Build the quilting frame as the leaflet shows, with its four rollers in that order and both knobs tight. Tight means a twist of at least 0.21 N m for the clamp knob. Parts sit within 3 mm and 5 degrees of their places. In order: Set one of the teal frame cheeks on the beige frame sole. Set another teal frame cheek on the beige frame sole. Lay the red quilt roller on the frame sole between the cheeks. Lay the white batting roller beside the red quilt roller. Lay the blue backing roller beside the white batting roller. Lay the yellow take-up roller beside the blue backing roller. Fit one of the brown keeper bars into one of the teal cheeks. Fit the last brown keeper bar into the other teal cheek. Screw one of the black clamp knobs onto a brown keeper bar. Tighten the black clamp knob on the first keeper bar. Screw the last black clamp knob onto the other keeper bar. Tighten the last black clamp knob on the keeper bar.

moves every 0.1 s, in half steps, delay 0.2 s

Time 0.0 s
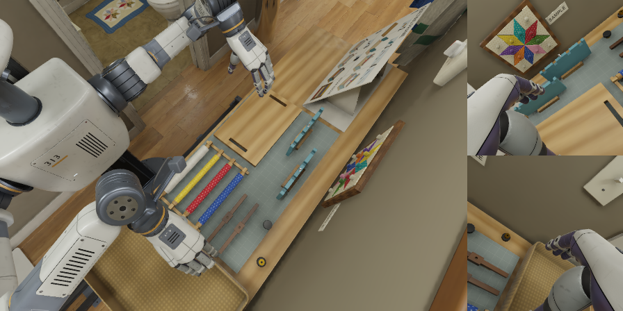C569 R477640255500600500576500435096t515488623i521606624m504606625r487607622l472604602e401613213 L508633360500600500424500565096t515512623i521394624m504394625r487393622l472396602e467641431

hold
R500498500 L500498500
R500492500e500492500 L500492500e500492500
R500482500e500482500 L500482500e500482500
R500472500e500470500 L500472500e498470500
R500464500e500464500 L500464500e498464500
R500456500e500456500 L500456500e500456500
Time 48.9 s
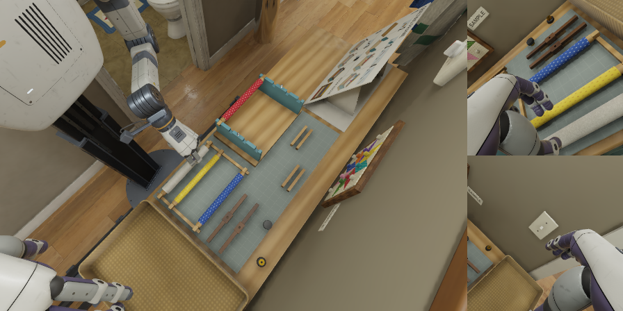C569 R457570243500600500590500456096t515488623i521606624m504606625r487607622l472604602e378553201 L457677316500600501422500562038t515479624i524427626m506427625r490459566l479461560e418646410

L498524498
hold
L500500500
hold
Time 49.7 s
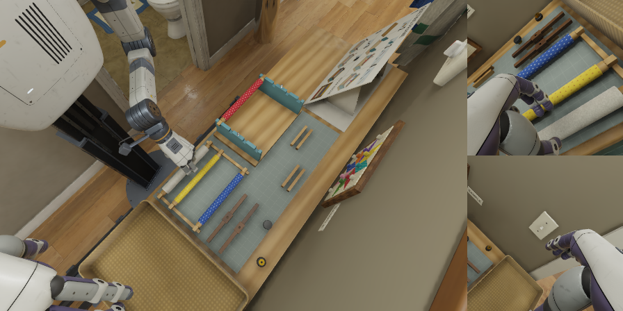C569 R457570243500600500590500456096t515488623i521606624m504606625r487607622l472604602e378553201 L456684314500600500422500563038t515479624i524427626m506427625r490459566l479461560e418646410

L500542502
L500526500
hold
hold
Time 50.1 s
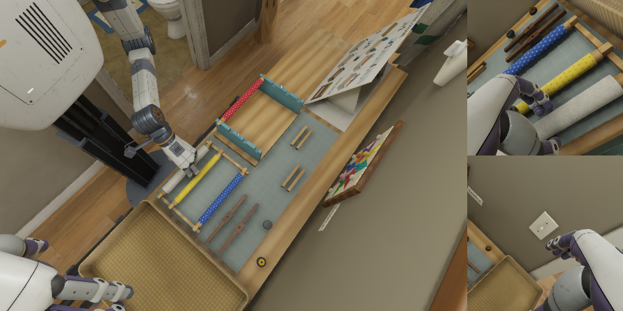C569 R457570243500600500590500456096t515488623i521606624m504606625r487607622l472604602e378553201 L456692314500600500423500563038t515479624i524427626m506427625r490459566l479461560e417645411

L500500500
hold
Lt500495500i500506500m500504500
hold
Lt500495500i500506500m500505500
Lt500496500i500506500m500505500
Lt500496500i499502499
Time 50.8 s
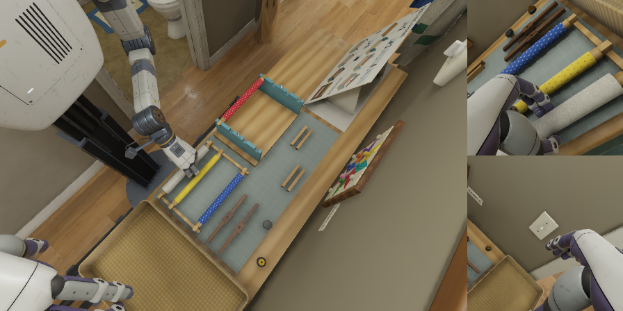C569 R457570243500600500590500456096t515488623i521606624m504606625r487607622l472604602e378553201 L456692314500600500423500563029t515475624i524432626m506431625r490459566l479461560e417645411

Lt501500500i499502499m501500500
Lt501494499i499504499m500501499l500500499
Lt501489497i499507499m500504498r500500497l500500498
Lt501485496i499508498m500506498l501500497
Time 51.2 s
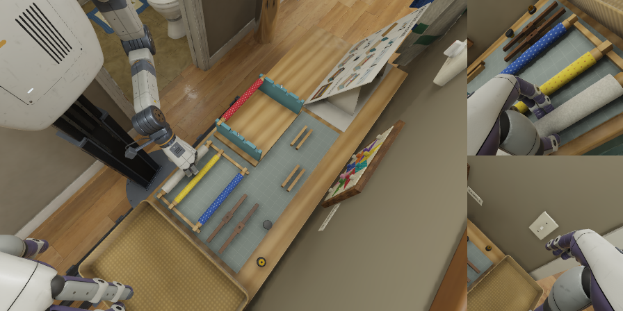C569 R457570243500600500590500456096t515488623i521606624m504606625r487607622l472604602e378553201 L456692314500600500423500563027t515475625i524434625m506433625r490459566l479461560e417645411

Li499508498r500500497
L500490500t501486496i499509498m500506498r500500497l501499497
L500466500
L504436504r500500497l500500498
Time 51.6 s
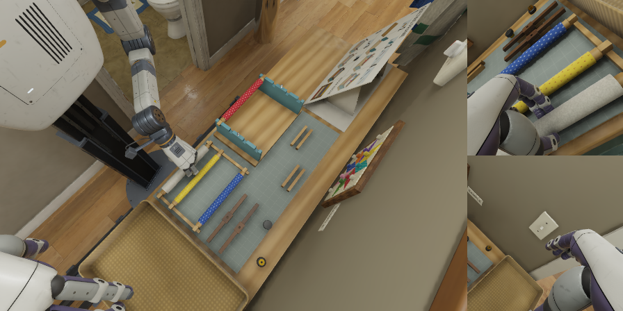C569 R457570243500600500590500456096t515488623i521606624m504606625r487607622l472604602e378553201 L456692314500600500423500563025t515473624i524434626m507434625r490460563l479461557e417645411

L510408508r500500497l500500498
L522392520e528502498
L540388533r500499497l500499498
L563406553
